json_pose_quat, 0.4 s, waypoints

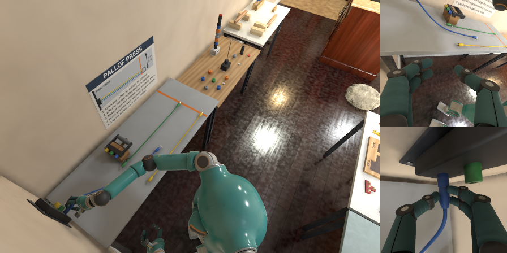R 750 -245 199, 80 -20 -56, 42 -48 77, 12, tips 0 -14 144, 12 14 145, -12 16 146. L 374 -36 163, 18 -84 -52, -88 -37 30, 40, tips 0 29 145, 12 -28 146, -12 -28 146. Base. Camera 281 213 1405, -19 -55 -81, -96 26 4
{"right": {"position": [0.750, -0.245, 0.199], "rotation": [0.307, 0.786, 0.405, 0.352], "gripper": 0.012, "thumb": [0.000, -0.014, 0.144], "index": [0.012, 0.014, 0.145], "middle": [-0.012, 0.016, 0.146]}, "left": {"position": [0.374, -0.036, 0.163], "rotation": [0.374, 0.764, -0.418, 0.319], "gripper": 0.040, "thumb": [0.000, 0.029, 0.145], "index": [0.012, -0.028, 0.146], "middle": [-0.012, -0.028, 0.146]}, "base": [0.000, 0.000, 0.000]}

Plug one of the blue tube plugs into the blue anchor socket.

{"right": {"position": [0.747, -0.247, 0.199], "rotation": [0.303, 0.782, 0.411, 0.357], "gripper": 0.000, "thumb": [0.000, 0.016, 0.126], "index": [0.012, -0.010, 0.134], "middle": [-0.012, -0.010, 0.134]}, "left": {"position": [0.375, -0.036, 0.163], "thumb": [0.000, 0.029, 0.146]}}
